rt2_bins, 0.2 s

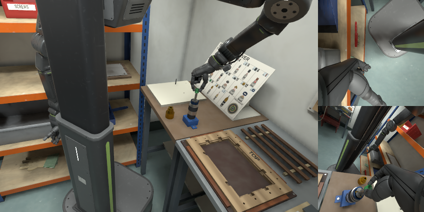R 228 -316 984, -1 -5 -100, -29 96 -4, 5, tips 13 27 104, 13 51 105, 6 38 53, -9 36 47, -18 35 42. L -111 273 625, -81 -5 -58, -56 -18 81, 81, tips 13 10 103, 18 -89 104, 3 -90 105, -11 -90 102, -24 -88 86. Base. Camera -521 -512 1375, 75 37 -55, 49 -87 9

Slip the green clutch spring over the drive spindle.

0 129 128 126 128 128 128 255 128 128 128 128 128 128 128 128 128 128 128 128 128 128 128 128 128 128 128 128 128 0 128 128 128 128 128 128 128 128 128 128 128 128 128 128 128 128 128 128
